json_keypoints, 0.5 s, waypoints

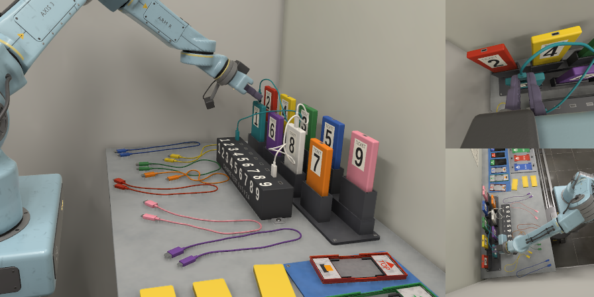R 668 382 978, 82 0 -58, 0 -100 0, 11. Base. Camera 254 -732 1212, 27 91 -31, 96 -27 3
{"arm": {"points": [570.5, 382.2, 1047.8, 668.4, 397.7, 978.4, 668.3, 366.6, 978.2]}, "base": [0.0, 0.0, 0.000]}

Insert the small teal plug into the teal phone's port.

{"arm": {"points": [571.9, 382.0, 1031.9, 668.7, 392.1, 961.1, 668.7, 372.1, 961.0]}, "base": [-0.1, -0.3, 0.000]}
